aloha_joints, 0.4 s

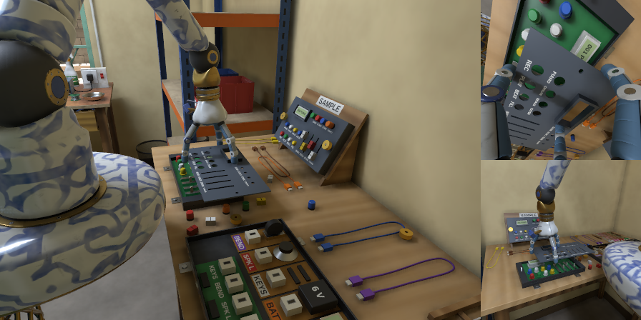R joints -68 41 -31 112 25 35 22, 387 272 75, 5 -8 -100, 100 1 5, 138, tips 0 -79 147, 67 35 147, -67 37 146. Torso joints 574. Base. Camera 200 -479 426, 30 85 -43, 95 -32 1
[-1.179, 0.713, -0.537, 1.955, 0.438, 0.616, 0.381, 0.97, 0.000, -0.079, 0.147, 0.067, 0.035, 0.147, -0.067, 0.037, 0.146, 0.574, 0.000, 0.000, 0.000]

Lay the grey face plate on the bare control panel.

[-1.299, 0.805, -0.512, 1.823, 0.451, 0.669, 0.548, 0.87, 0.000, -0.071, 0.149, 0.044, 0.030, 0.151, -0.044, 0.028, 0.150, 0.574, 0.000, 0.000, 0.000]
